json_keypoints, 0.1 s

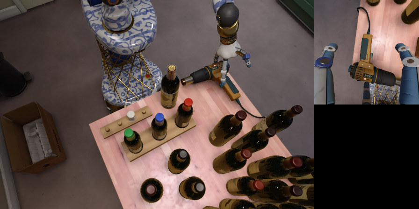R 547 328 142, 36 12 -92, -31 -92 -24, 142, tips 0 -82 147, 71 41 146, -71 41 146. Base. Camera 864 -159 921, -36 16 -92, 43 90 -1
{"arm": {"points": [503.7, 313.9, 252.8, 572.0, 403.0, 161.4, 522.2, 253.8, 122.4], "thumb": [0.0, -82.5, 146.8], "index": [70.8, 40.9, 146.3], "middle": [-71.2, 41.1, 146.4]}, "base": [0.0, 0.0, 0.000]}

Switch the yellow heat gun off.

{"arm": {"points": [514.1, 302.1, 253.5, 578.4, 402.9, 171.8, 552.5, 250.3, 123.8], "thumb": [0.0, -82.5, 146.5], "index": [70.6, 41.6, 146.4], "middle": [-71.4, 40.9, 146.2]}}
